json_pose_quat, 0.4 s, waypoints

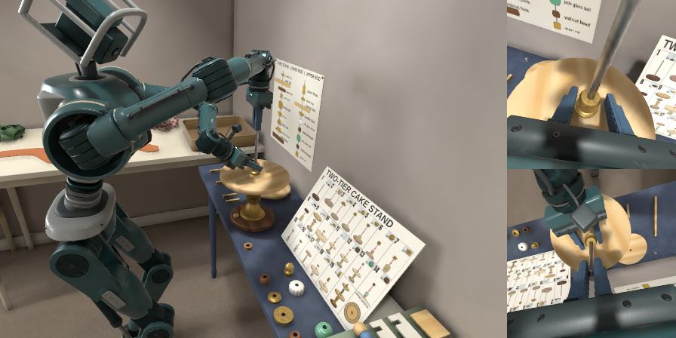R 503 33 382, 0 0 -100, -9 100 1, 9. L 504 30 237, 82 18 -55, 22 -98 0, 42. Base. Camera 230 -951 735, 24 86 -45, 97 -24 4
{"right": {"position": [0.503, 0.033, 0.382], "rotation": [0.001, 0.046, -0.999, -0.002], "gripper": 0.009}, "left": {"position": [0.504, 0.030, 0.237], "rotation": [0.053, -0.874, -0.097, -0.473], "gripper": 0.042}, "base": [0.000, 0.000, 0.000]}

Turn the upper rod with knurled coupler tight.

{"right": {"position": [0.504, 0.034, 0.381], "rotation": [0.006, -0.390, -0.921, -0.007], "gripper": 0.000}, "left": {"position": [0.504, 0.031, 0.237], "rotation": [0.050, -0.873, -0.096, -0.476]}}
